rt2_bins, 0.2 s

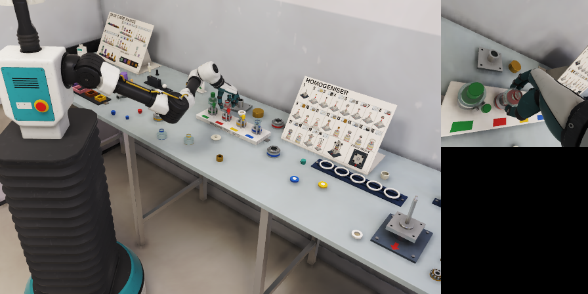R 416 -683 97, 0 0 -100, 43 -91 0, 40, tips 15 18 124, 24 72 125, 6 73 125, -10 41 59, -22 40 53. Base. Camera -1352 -623 1017, 84 -2 -55, -1 -100 2

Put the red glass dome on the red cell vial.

0 128 128 127 128 128 128 190 128 138 126 127 123 127 128 123 126 128 129 126 128 129 127 128 128 128
